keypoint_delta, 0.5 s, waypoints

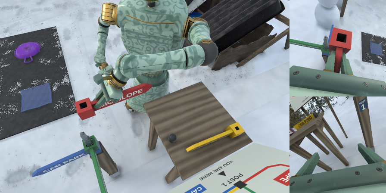R -218 870 702, 47 31 -83, -88 29 -39, 110. L -183 537 330, -64 71 -30, -42 0 91, 16. Base. Camera 1565, 1 83 56, 100 -1 0

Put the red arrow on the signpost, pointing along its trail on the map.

R500500500501500500501500500 L479505432508502486496502514 B500500500
